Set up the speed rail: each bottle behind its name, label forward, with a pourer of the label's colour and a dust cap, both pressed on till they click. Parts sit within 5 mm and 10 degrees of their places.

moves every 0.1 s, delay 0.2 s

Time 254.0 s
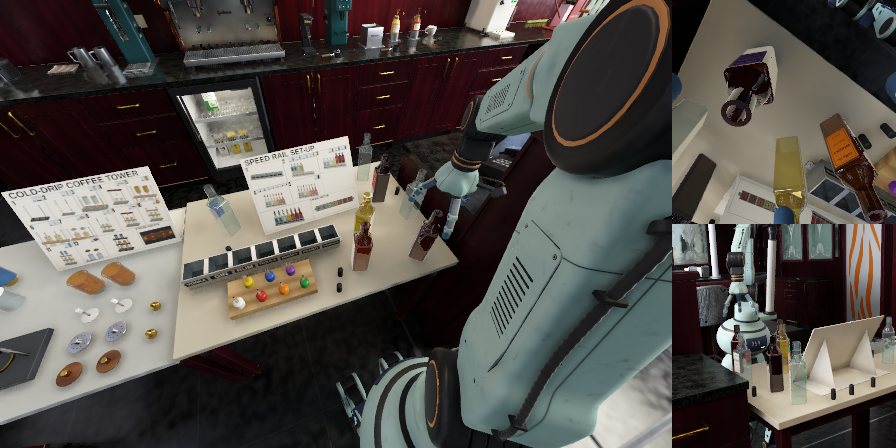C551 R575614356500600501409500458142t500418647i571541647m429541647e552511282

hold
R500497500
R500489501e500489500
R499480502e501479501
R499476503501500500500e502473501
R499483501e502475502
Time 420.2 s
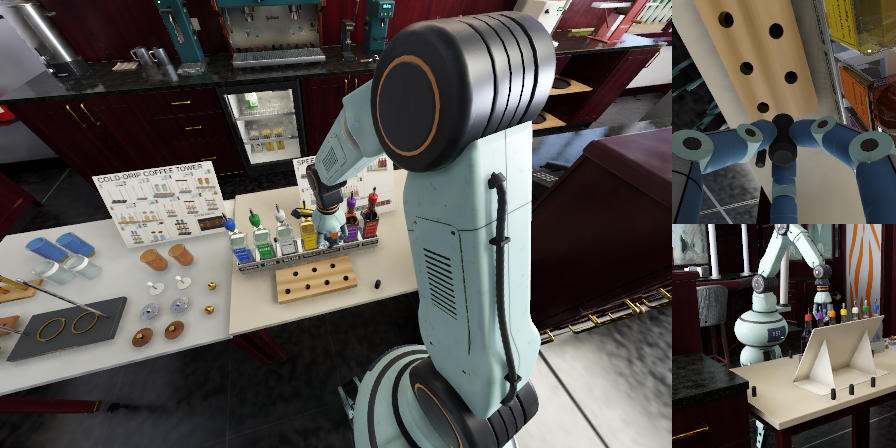C551 R496643352500600501556499583012t500485645i512506645m487507646e527520299

R448465500
R447469502
R444472504
R444476507
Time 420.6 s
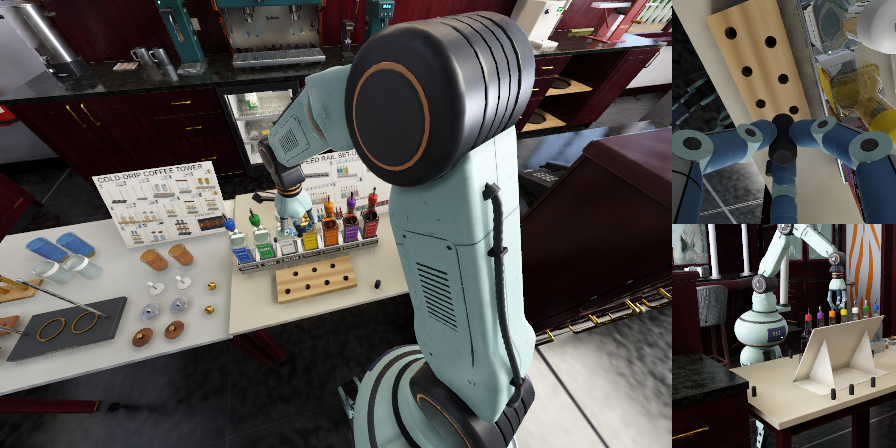C551 R473628351500600500556499583012t500485645i512506645m487507646e522520295

R443478509
R442481510i485494492
R442483511
R444486511
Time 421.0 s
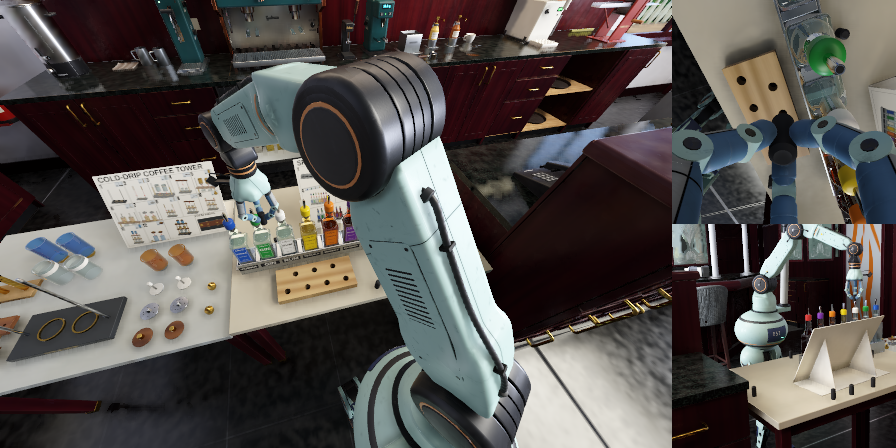C551 R449617354500600500556500583012t500485645i512506645m487507646e511526297

R450490511
R463496508
R478501505
R491501503
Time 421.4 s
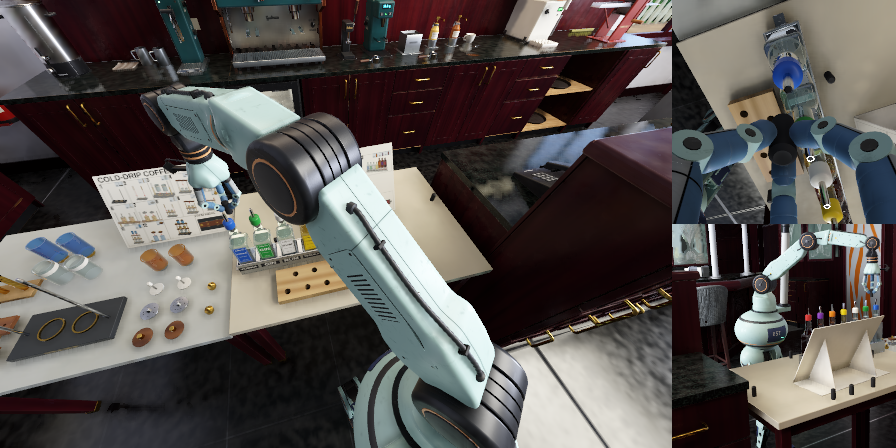C551 R426611358500600500556500583012t500485645i511507645m487507646e495542303

R498501502
hold
hold
hold
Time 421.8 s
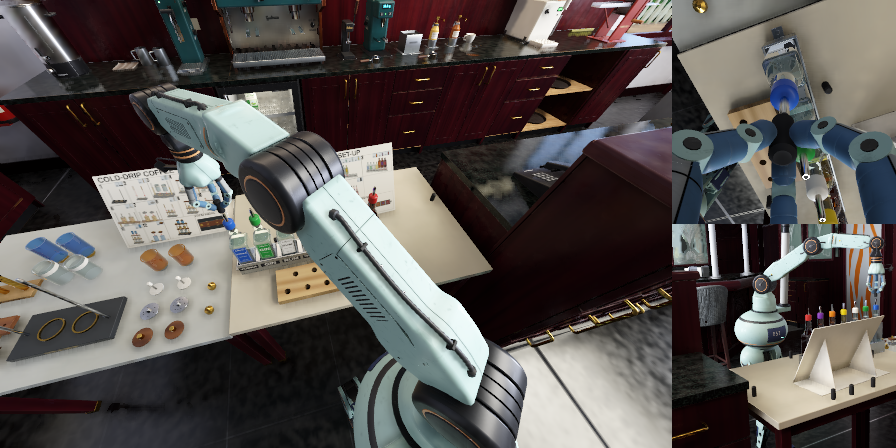C551 R422612359500600500556500583012t500485645i511507645m487507646e490549305

hold
R500500500t500517491i478490485m524487483
R499500500t500523486i471486477m530483475
R499502500i471485477m531483475
R499505501
R500509501i471486478
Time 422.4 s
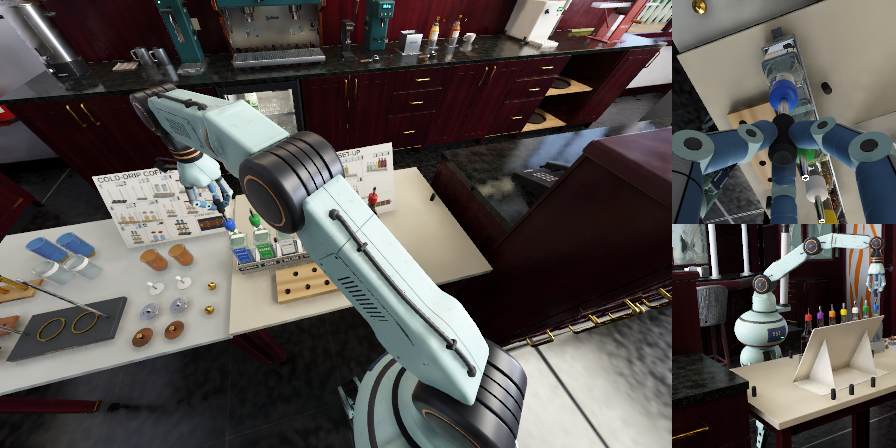C551 R422612359500600500556500583011t500486645i511506645m487507645e490549305

R500512500m531482475
R500515500
R500518500
R500520500
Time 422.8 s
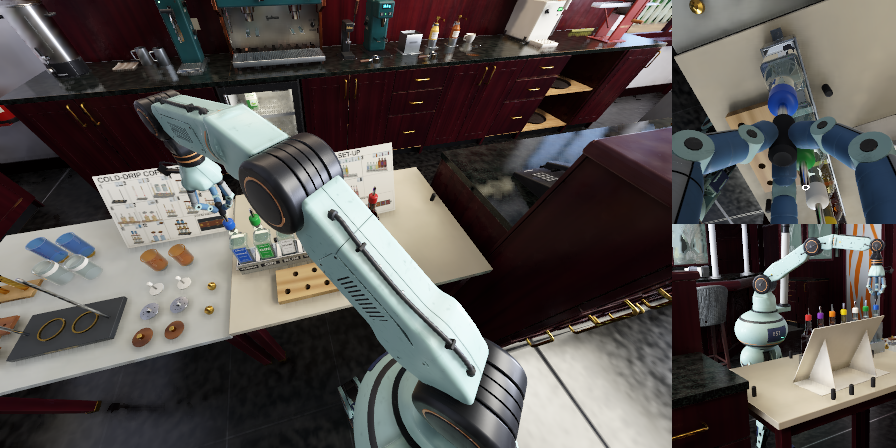C551 R422615359500600500556500583011t500487645i511506644m487508645e490549306

R500521500
R500517500
R501515500
R501515500t500523486i472484478m530483477
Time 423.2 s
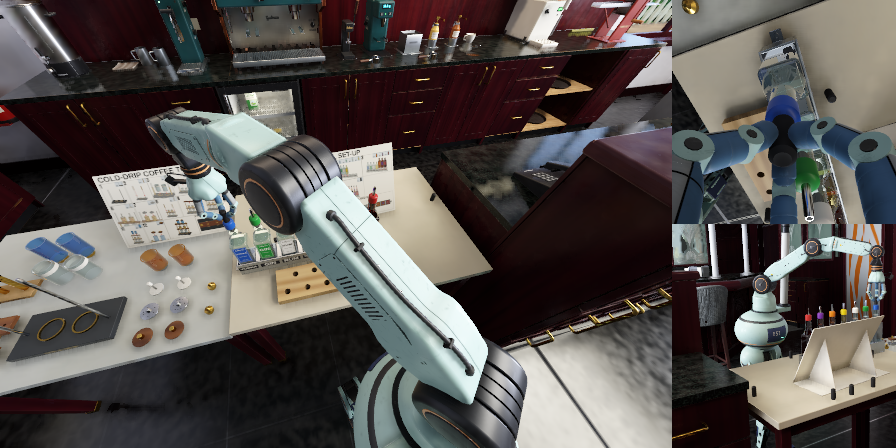C551 R421623359500600500556500583011t500487645i511506644m487507645e489550306

R501513500
R500509500
R500504500
R501500500
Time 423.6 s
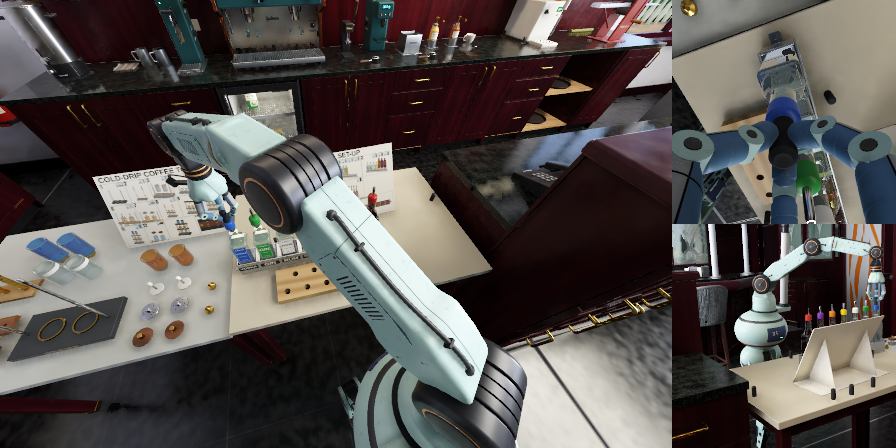C551 R421624360499600501556500583011t500487645i511505644m488507645e489550306

R501497500
R500497500
hold
hold
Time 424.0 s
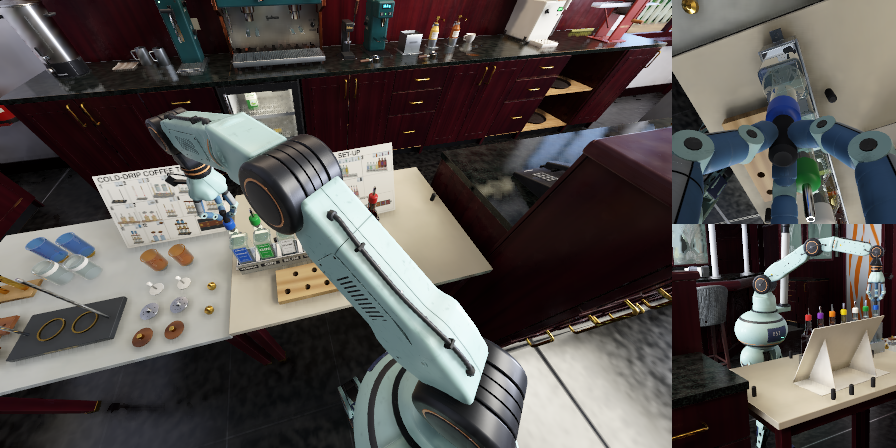C551 R422623359500600500556500583011t500487645i511505644m488508645e490550306

hold
Rt500512494i484492490m517490490
R501499500t500500499i499500500m501500500
Rt500498500i502501500m498501500
R500499500t500497500i502501500m497502500
R500495500
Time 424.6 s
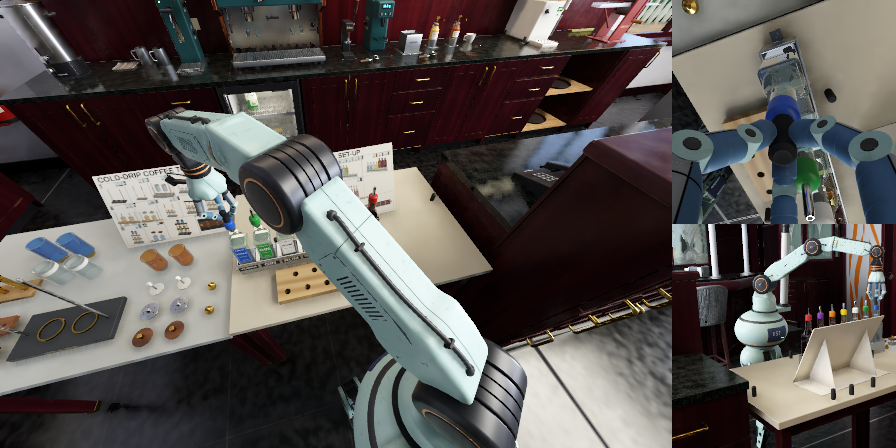C551 R422623359500600500556500583014t500485645i512506645m487508646e490550306

R501489500t500501499i499500499m500500499
R505483499t500493500i507505500m494503500
R511482498500501500500t500491501i509506501m493504501
R524486496499502499500
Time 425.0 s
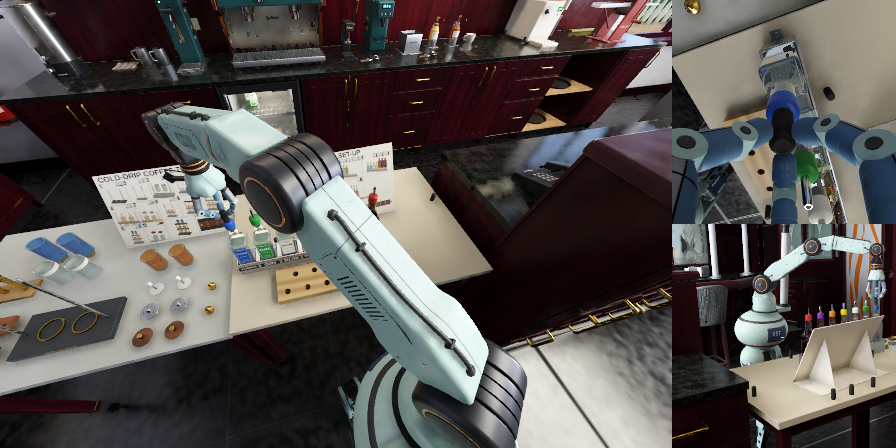C551 R422620359500600500556500583018t500483645i514507645m484509646e490549306

R537491494
R549497492499502500500
R557501491498503500500
R558505490498503499500
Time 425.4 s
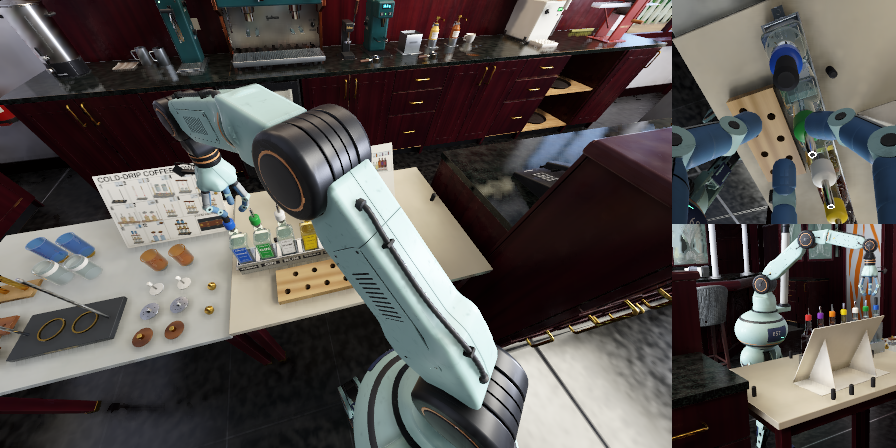C551 R434614357500600500557500582035t500474646i523512646m478513646e498539303

R558510490498502499500
R556517490498502499500
R554524490499503499500
R552530490499503499500
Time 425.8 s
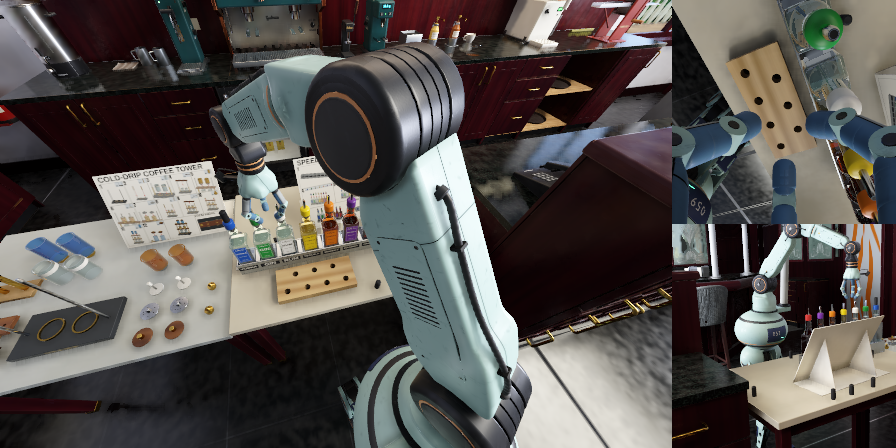C551 R459617353500600497560502580036t500474646i523513646m478513646e514525297

R548533490498502499500
R547535490498502498500
R547535491499503499500
R549534491499503499500
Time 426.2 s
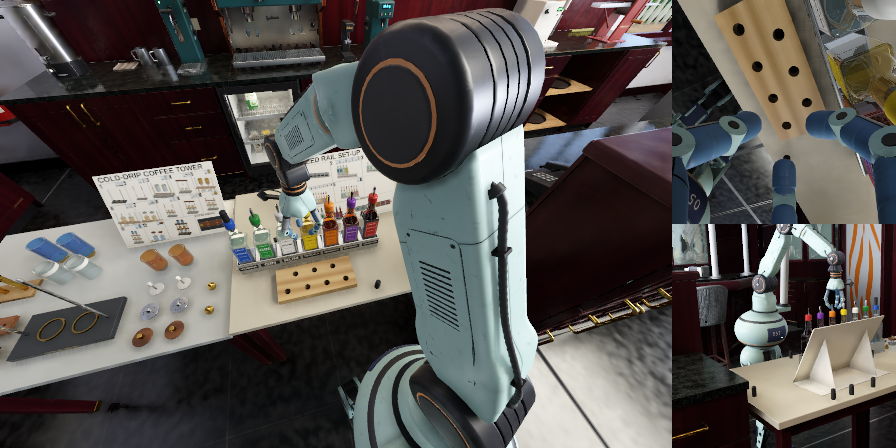C551 R481631349500600495564504577036t500474646i523513646m478513646e523519295

R550531490499502499500
R550530490499502499500
R550530490499503499500
R549532490499503499500
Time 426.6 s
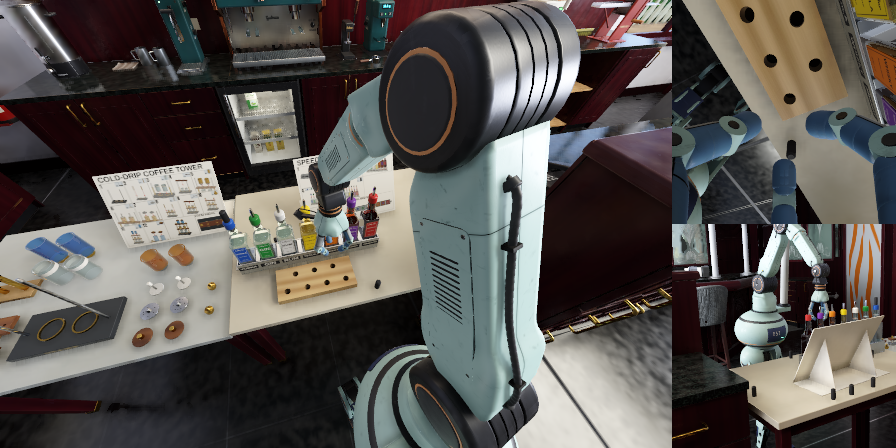C551 R503645345501600493566504575036t500474646i523513646m478513646e529519297

R548533491499502499500
R546536491499502499500
R544539491499502499500
R537540493499502499500
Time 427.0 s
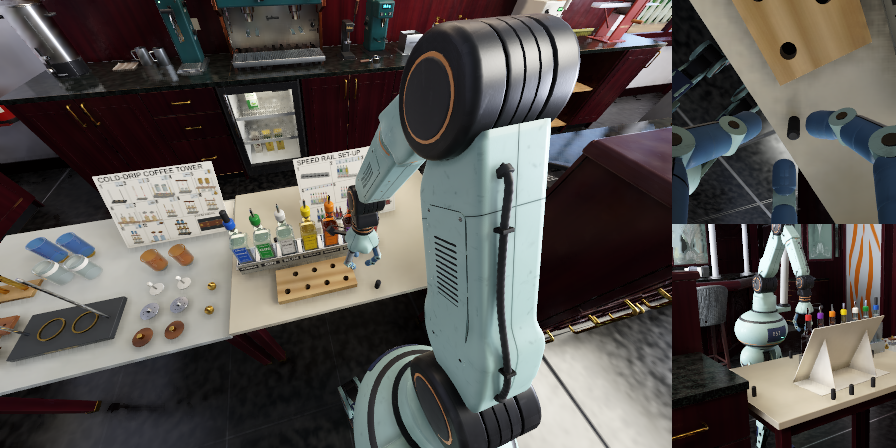C551 R524660341501600492569505572036t500474646i523513646m478513646e534521304

R530537494
R520529496500501499500
R510519498
R503509499500500499500
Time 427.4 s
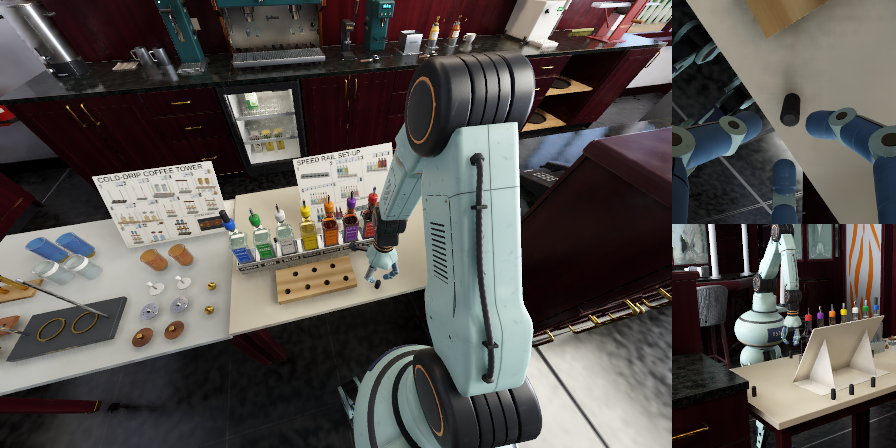C551 R540676338502599490571506570036t500474646i523513646m478513646e539530317

hold
hold
R500506500
R500513501t500505500i496498500m505497500
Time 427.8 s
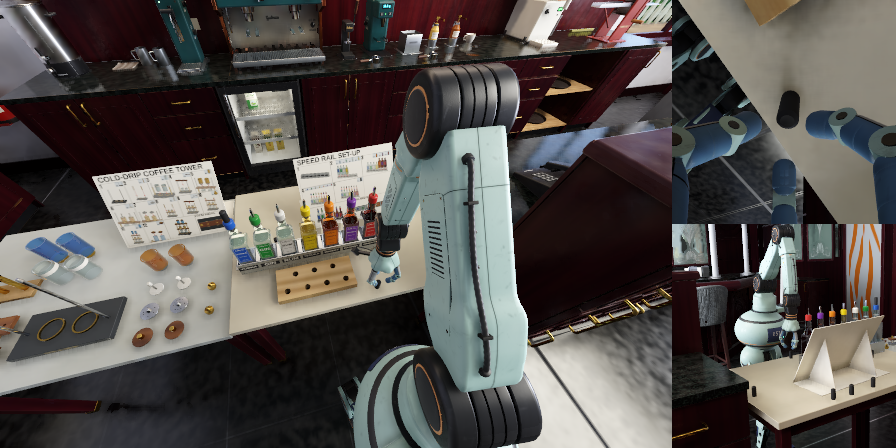C551 R541680338503599490571505570036t500474646i523513646m478513646e540534321

R499519501t500511500i490495500m510494500
R499521500t500512500m510494500
R500517500t500507500i491495500m505497500
R500511500t500505500i496498500m504497500
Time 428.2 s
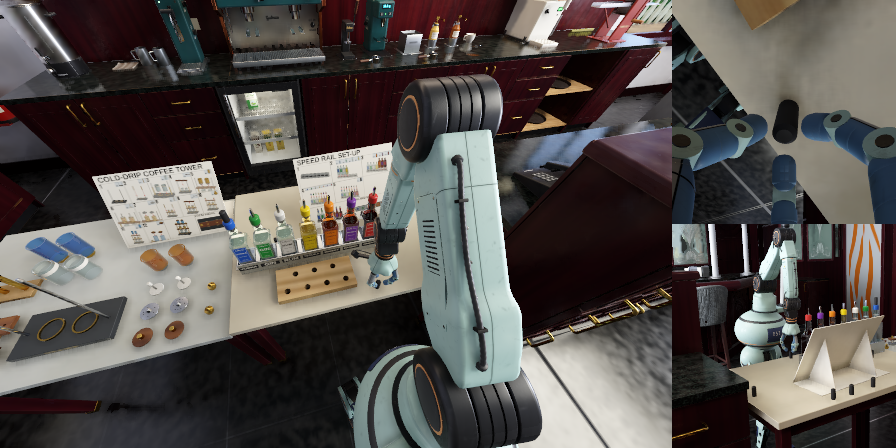C551 R541685338503599490571505570028t500478646i520511646m481511647e539538325

R500505500t500502499i498499499m504498498
Rt500507496i493496495m511494494
Rt500511494i487493492m517491490
R500501500t500510495m514492492
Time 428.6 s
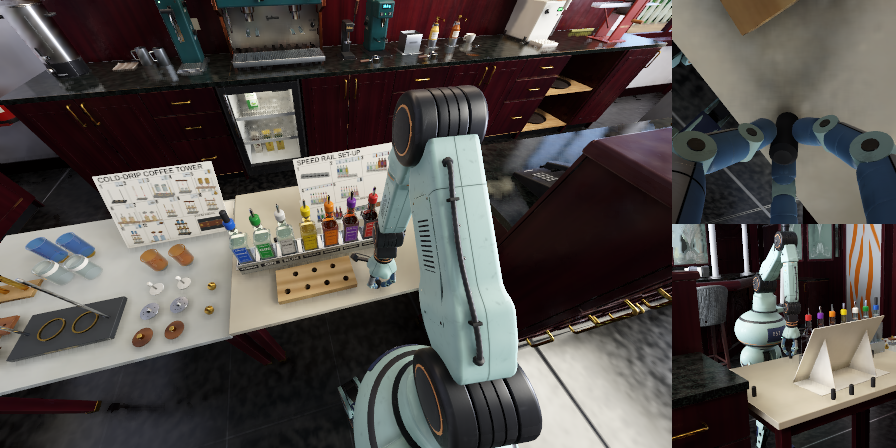C551 R541690338503599490571505570015t500485647i514508646m486508647e539542328

R500500500t500507497i490496496m511493494
R500494500
R499486500
R493474501i490496495
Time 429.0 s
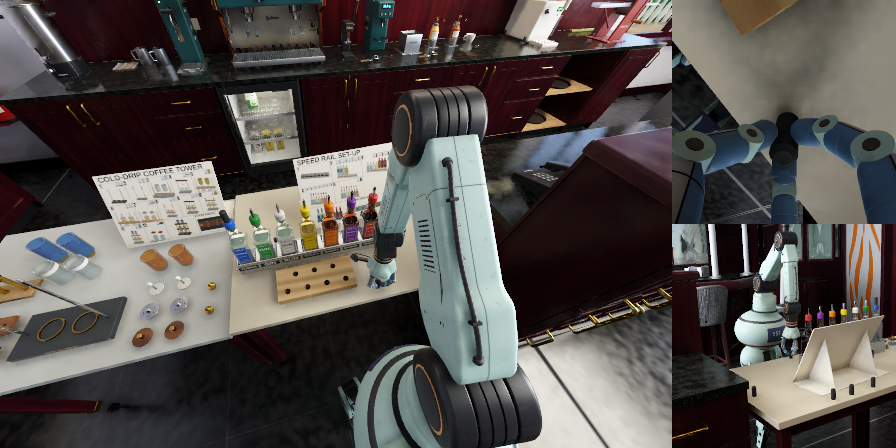C551 R541690338503599490571505570013t500486646i513507646m487508646e539542328

R485463504
R474456507
R466454509t500509496i489496494m513492493
R460456510500500500500t500510495i487495493m515491491
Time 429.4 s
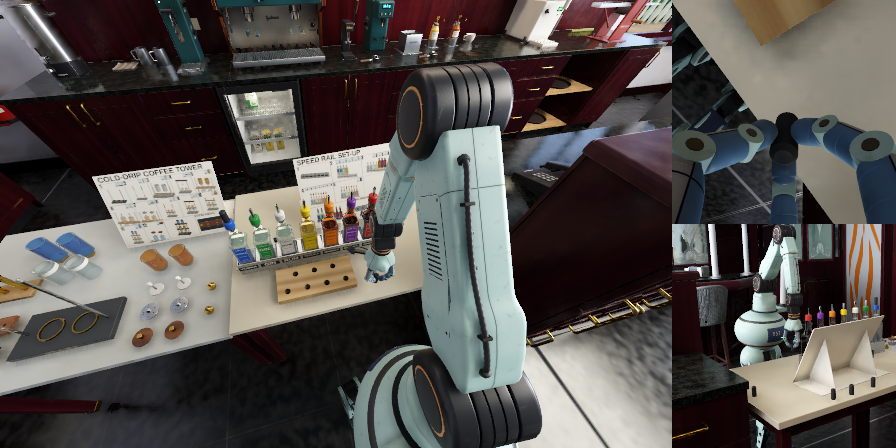C551 R536677339503599490571505570013t500486646i513507646m487507646e538534320

R456458511t500511494i486494492m516490490
R454460512501500501500
R454461512
R455461511
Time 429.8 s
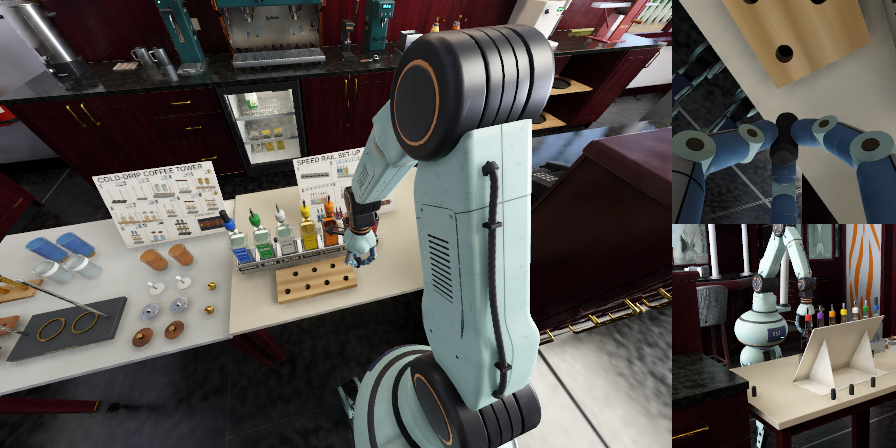C551 R518658344503600491571504570012t500487646i513507645m487507646e533523306

R455460511
R455460512
R454461512
R452464512500500500500
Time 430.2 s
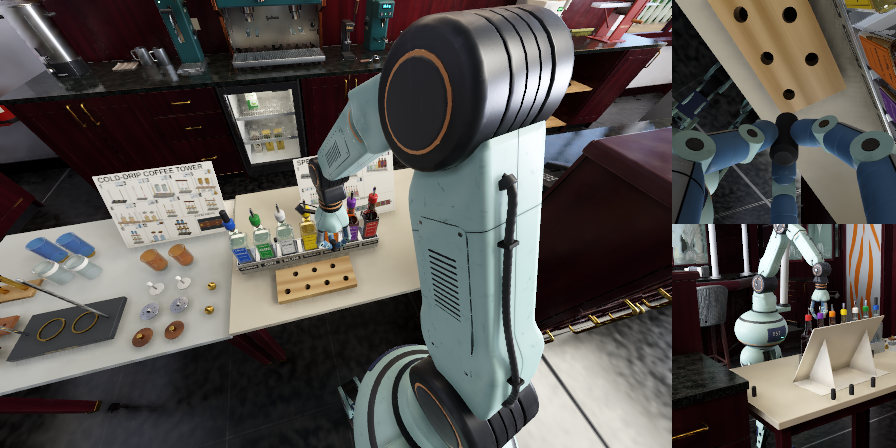C551 R499640348502600492571504570012t500487645i513507645m487507646e529519298

R449467513
R447471515
R446475515
R446477516
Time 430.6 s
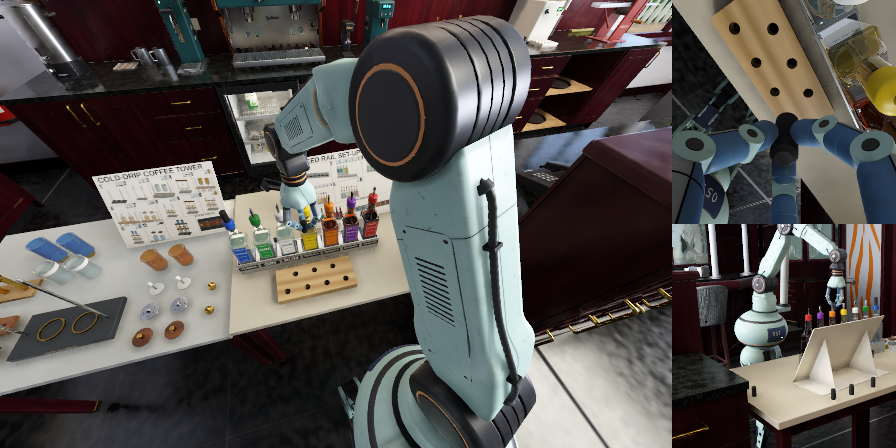C551 R477624353503600492571504570012t500487645i513507645m487507646e523521297

R445478516
R448482515t500510495i486495492
R453487514
R466494511
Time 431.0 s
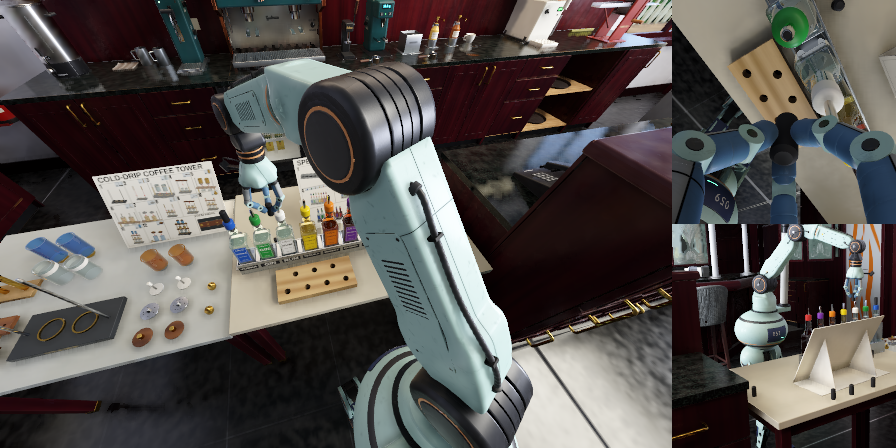C551 R454614360503600491571504570012t500487645i513507645m487507646e511529302

R479500507
R491502503
Rt500506497i491498496m512493493
R500500500
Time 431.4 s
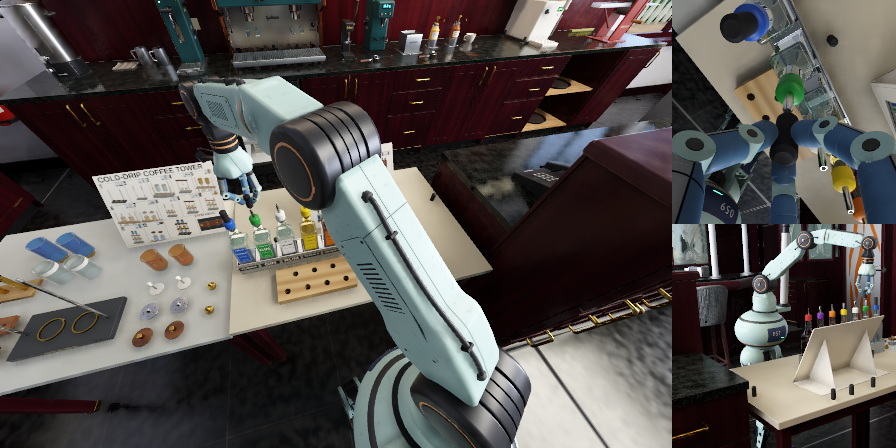C551 R441611363503600491571504570012t500487645i512507645m487507646e501541308

Rm512492493
Rt499509496i488496494m515491491
R500501501t499515492i481491488m522487485
R500502500t499516491i479490486m524486483
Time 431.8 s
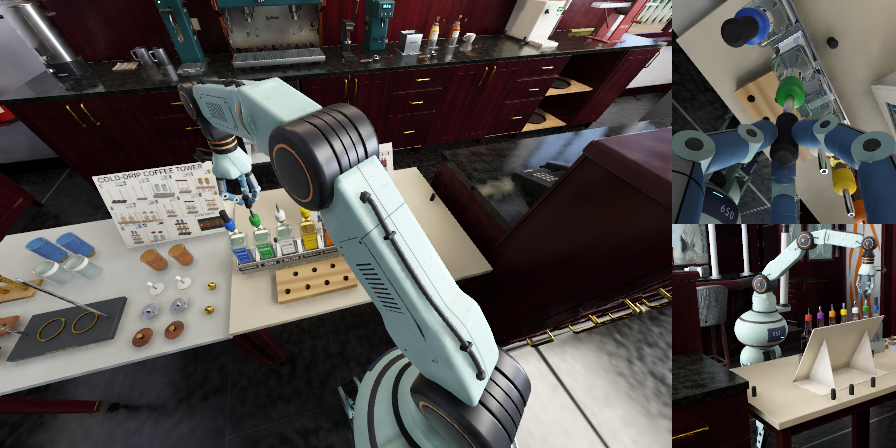C551 R440612363502600492571504570013t500486646i513508645m487507646e500541308

R499503500
R499505500t499516491i479490487
R500509500t499516492m525486483
R500512500
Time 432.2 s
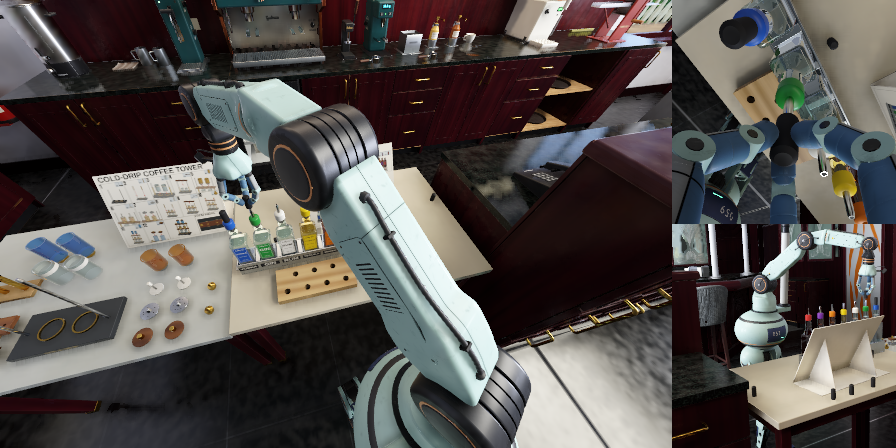C551 R440613364502600492571504570012t500487645i512507645m487507646e500541308

R500515500
R500518500
R500521500
R501521500
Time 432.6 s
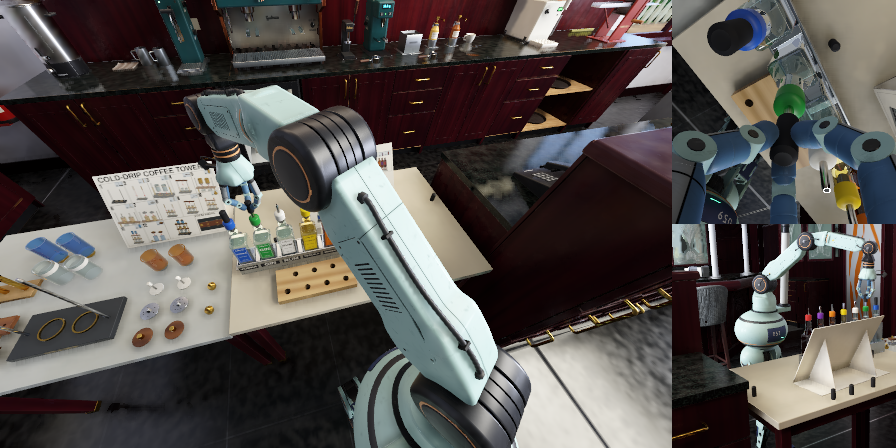C551 R440618363502600491571504570012t500487645i512507645m487507646e500542309

R500517500
R500516500t499517491i479490487m527486481
Rt500520488i476486483m528485480
Rt500522486i473484480m530483477
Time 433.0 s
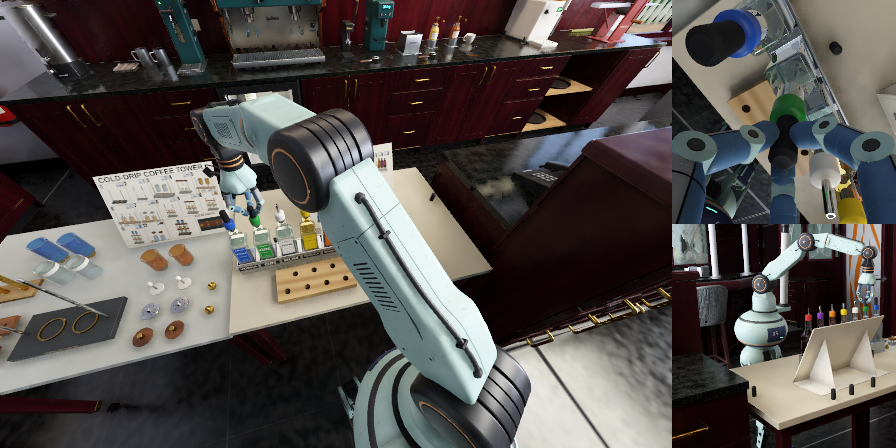C551 R440624364502600492571504570011t500487645i511507644m487507646e498543310

R500508500t500523485i472484479m532483476
R501503500
R500499500
R500497500
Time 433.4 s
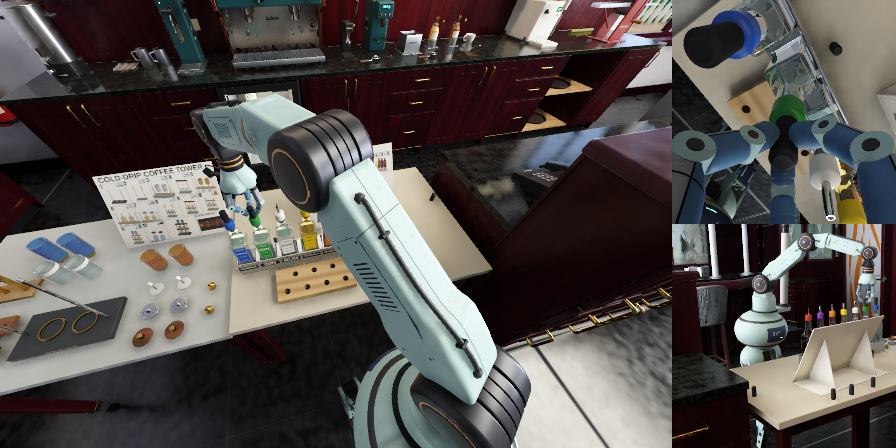C551 R440624364502600492571504570011t500488645i511506644m487507645e499543310

R500496500
Ri472484478m532482475
hold
hold
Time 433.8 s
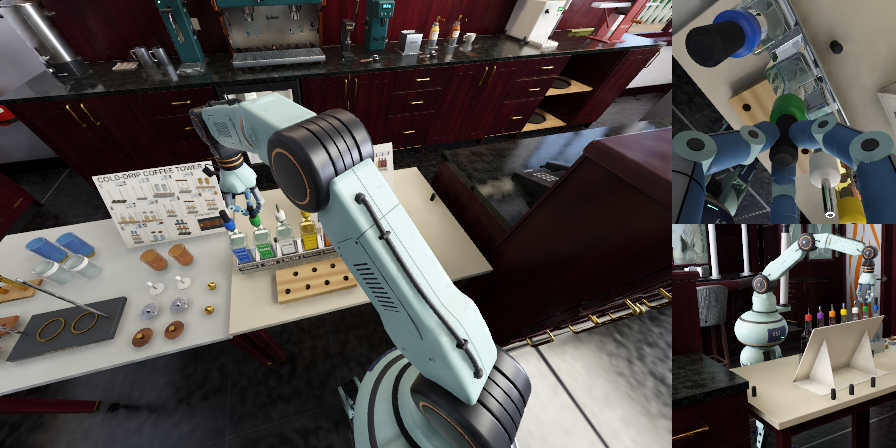C551 R440623363502600491571504570011t500488645i511506644m487507646e499543309

R501499500t500512493i484492490m518490489
R501500500t500501500i499500500m500499500
R500501500t500498500i501501500m498501500
R500500500t500497500i503502500m497502500
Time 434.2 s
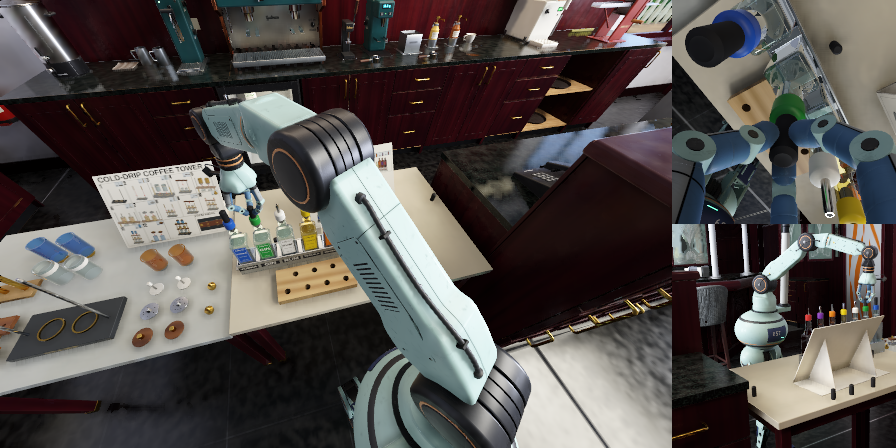C551 R440623363502600492571504570011t500487645i512506644m487507646e499543309

R500494500
R501487500
R501481500t500500499i500501500
R500478500t500500499i499500500
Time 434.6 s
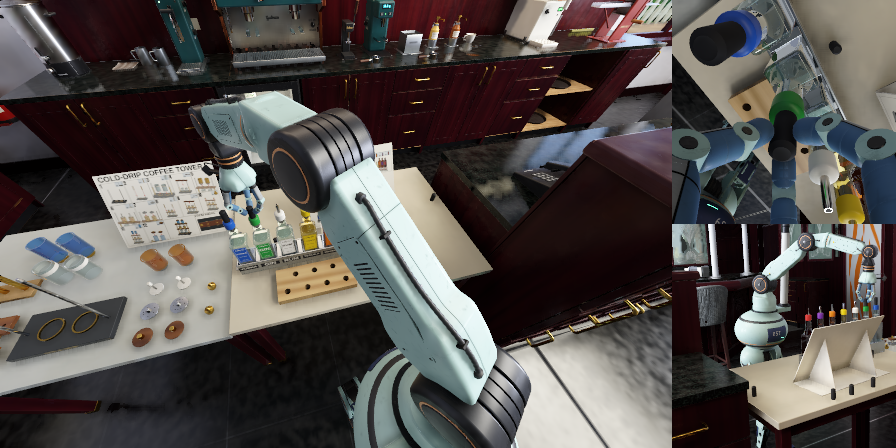C551 R440621364502600492571504570019t500483646i515508645m484509646e499543309

R500481500t500499500i500501500m499501500
R500485500t500497501i502501501
R500492500i503502501m498501500
Rt500497501
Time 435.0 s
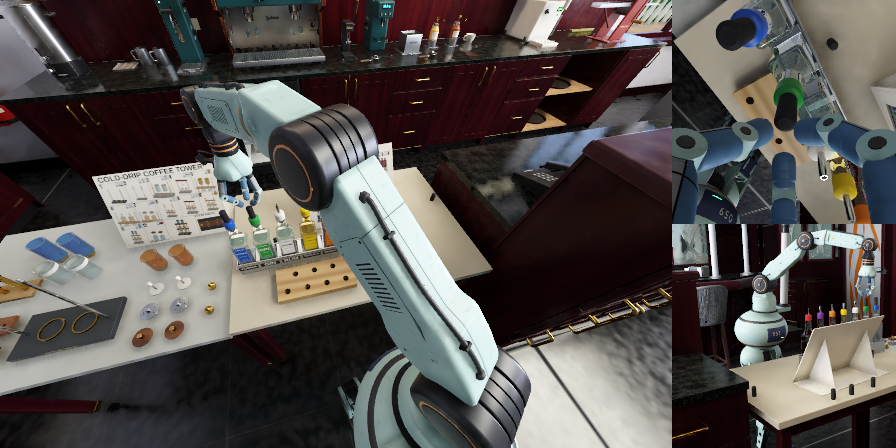C551 R440613364502600492571504570020t500483645i515508645m483510646e500541308

Ri502501501
Ri501501501
hold
B504497500
B511491500
B519484500
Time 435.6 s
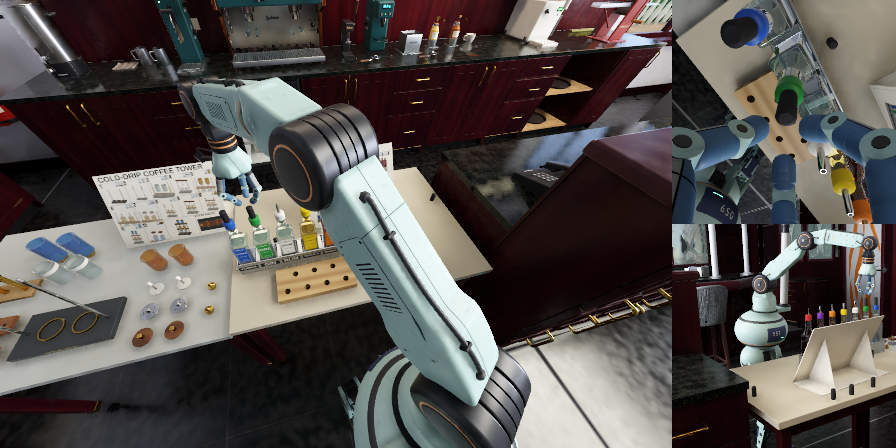C551 R440611364502600492571504570026t500479646i518510646m482511646e500541308

B526479501
B532474501
B537470501
B540467501
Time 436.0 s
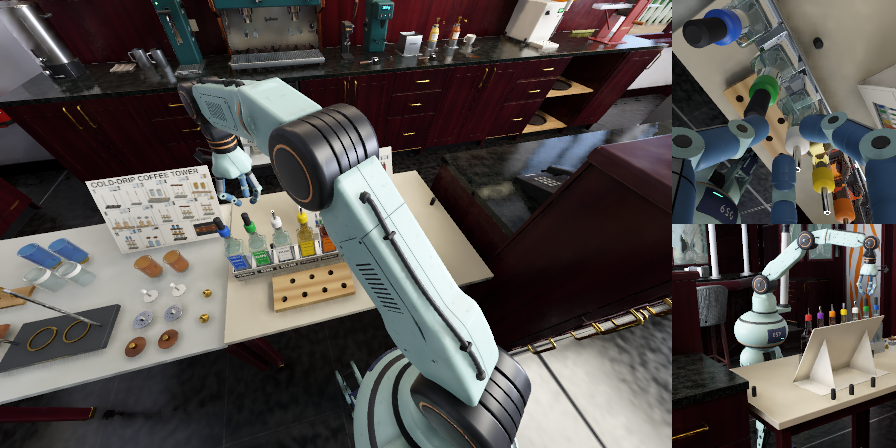C551 R440611364502600492571504570026t500479646i518511647m482510646e500541308

B542466501
R500500500 B544465500
B543465500
B540467501
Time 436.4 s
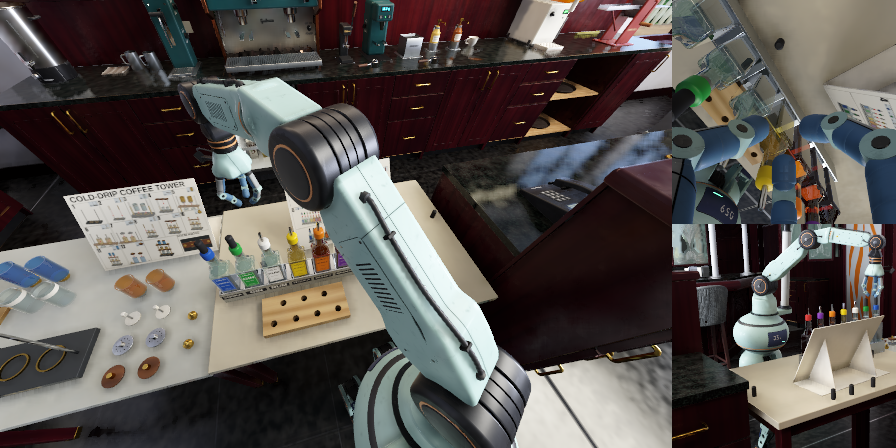C551 R440611364502600492571504570026t500479646i518511647m482511646e500541308

B537470501
B532474501
B527478501
B520484500
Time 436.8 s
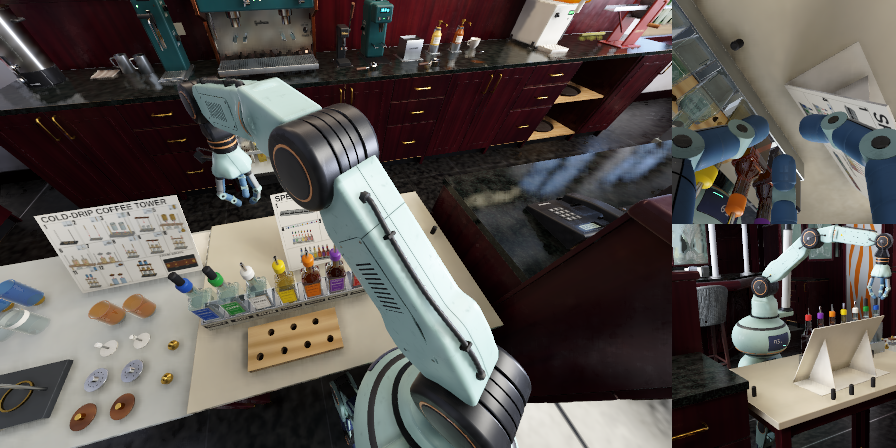C551 R440612363502600491571505570026t500479646i518511647m482511646e500541307

B512490500
R499499498501500500500
hold
hold
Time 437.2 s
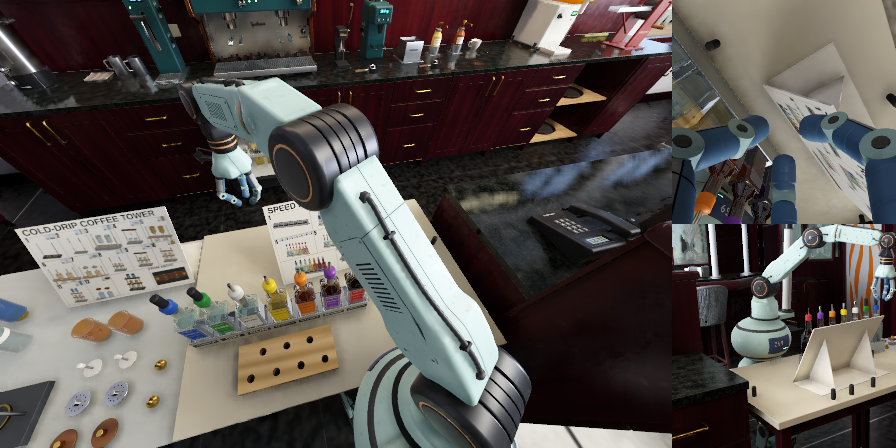C551 R440612363502600491571505570026t500479646i518511647m482511646e500541307

hold
hold
hold
R500500499
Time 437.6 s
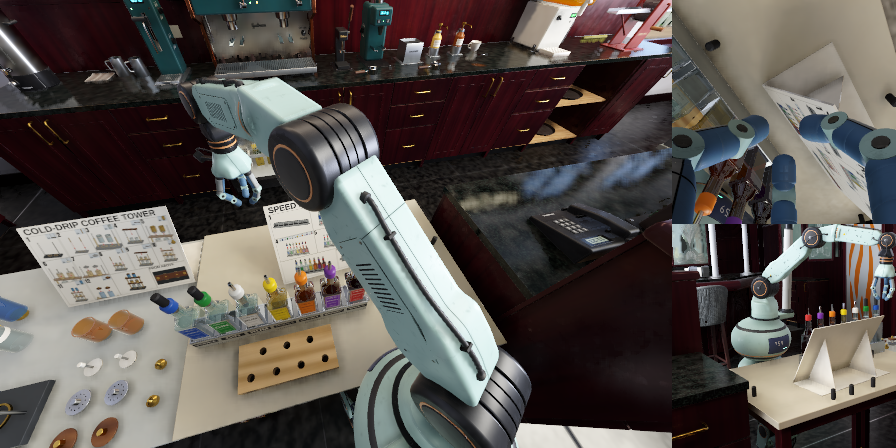C551 R440611364502600492571504570026t500479646i518511647m482511646e500541308

hold
hold
hold
R503503506t500494500i505503500m495503500
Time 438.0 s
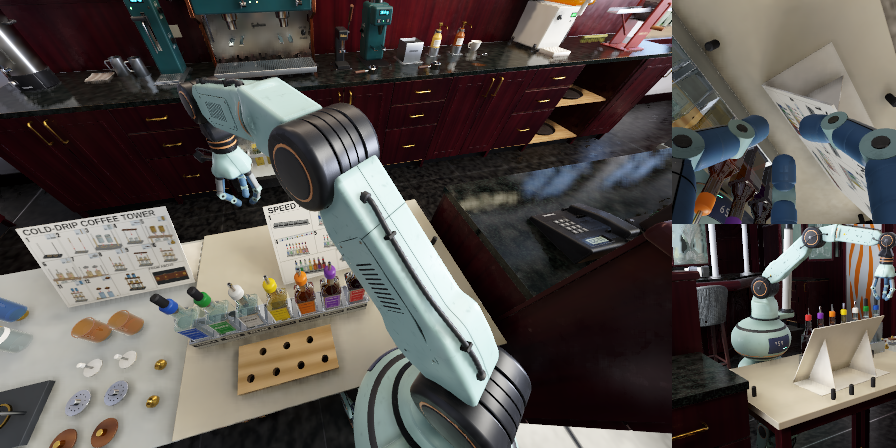C551 R440611364502600492571504570026t500479646i518511647m482511646e500541308

R507508513
R514516525500499500500
R520522536501499500500
R525528543502498501500
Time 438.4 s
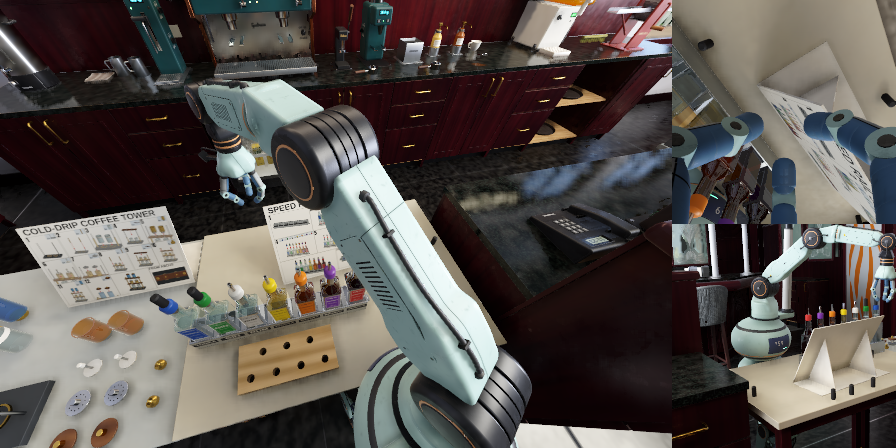C551 R442614367502600492571504570035t500474646i522513647m478513646e500542309

R528532544502498501500
R530536540502498501500
R530539536502497501500
R531543532502497500500
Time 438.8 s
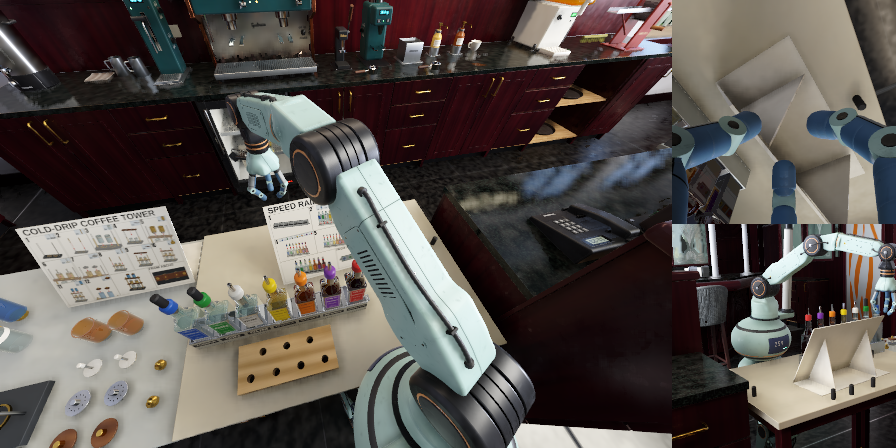C551 R453626385501600494569503572037t500474646i523513647m477513646e503551319

R532545528502498500500
R531546526502498501500
R531547525503498501500
R530549524503498500500
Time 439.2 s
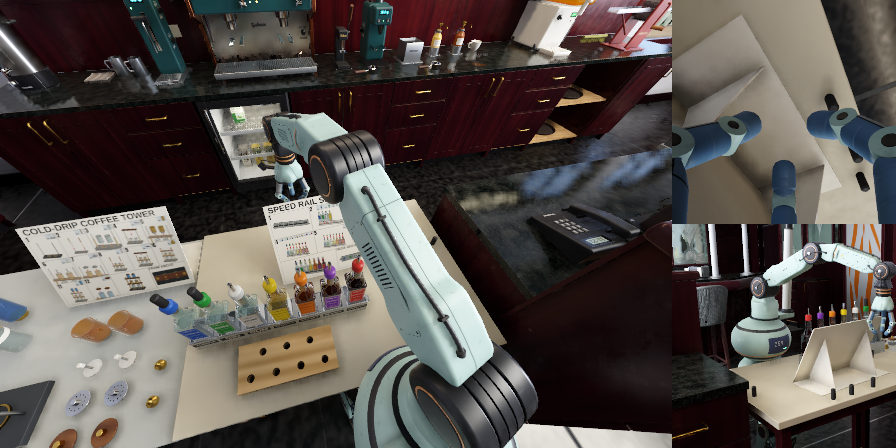C551 R467645399501600496567502575037t500474646i523513647m477513646e507560328

R528549522502498500500
R524548518502498501500
R519545514
R511533508501499500500
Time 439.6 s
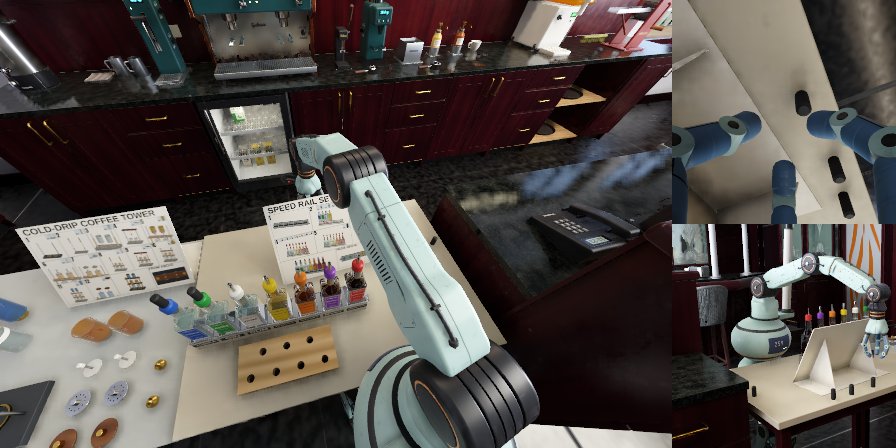C551 R479666410500600499564501577037t500474646i523513647m477513646e512571336

R504522503
R501510501
hold
R500500500
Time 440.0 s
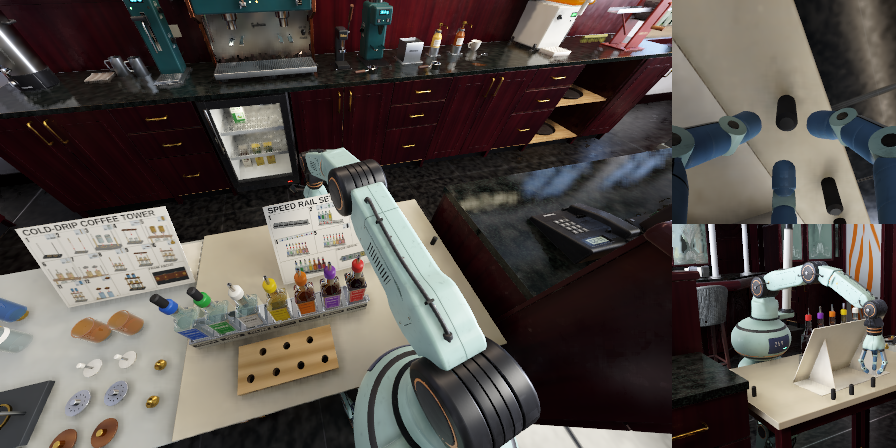C551 R483679413500600500563500578037t500474646i523513647m477513646e514581340

hold
R500501500
R501506500
R501513500t500505500i495497500m504497500
R501519501t500511500i490494500m510494500
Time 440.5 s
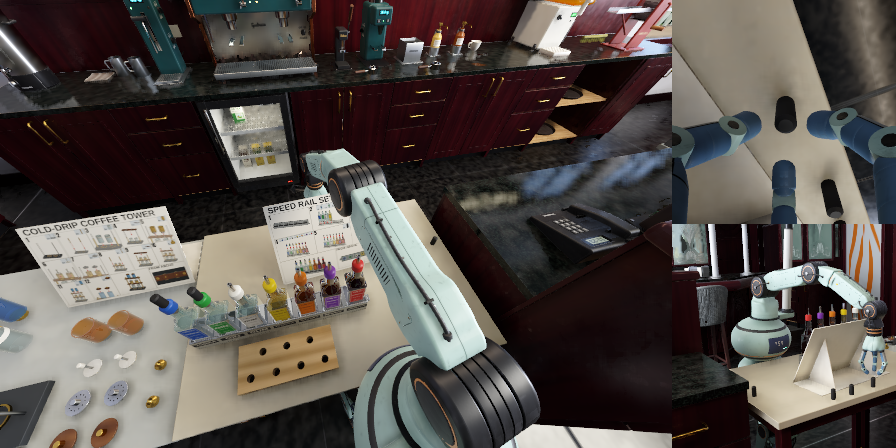C551 R483680413500600500563500578037t500474646i523513647m477513646e514582340

R501521501t500511500i490494500
R501517500
R500510500t500503499i494497498m505497498
R500505500t500507496i489494494m510494494
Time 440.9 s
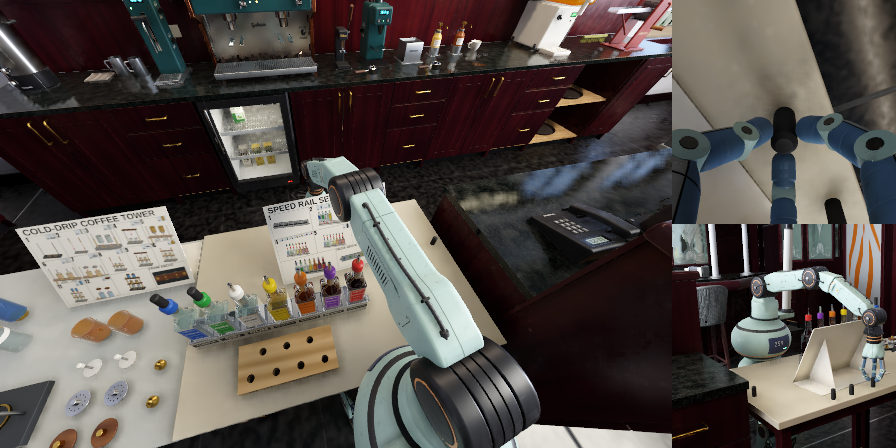C551 R484688413500600500563500578018t500484646i515508647m485509647e514587341

Rt500512494i484491490m516491491
hold
Ri486493492
R500500500
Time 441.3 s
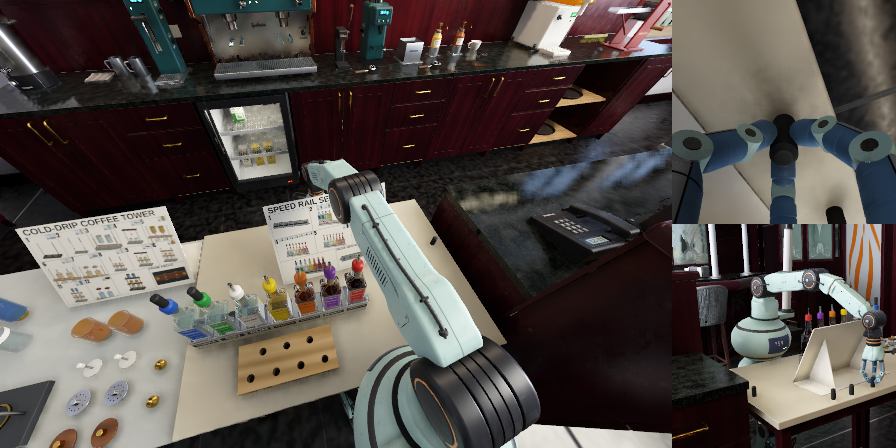C551 R484690413500600500563500578012t500486645i512506645m487507645e514589341

R500495500
R500486499
R498472498
R494460495
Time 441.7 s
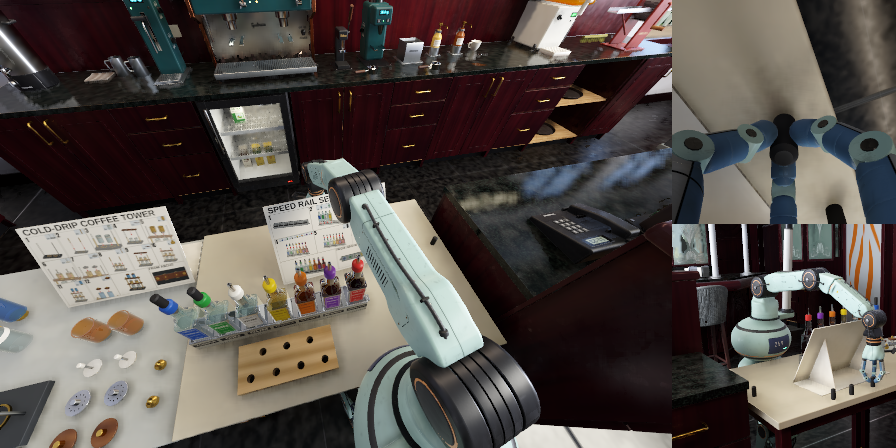C551 R484688413500600500563500578012t500486645i512506645m487507646e514589341

R489451489
R484445484
R480443480
R479446478
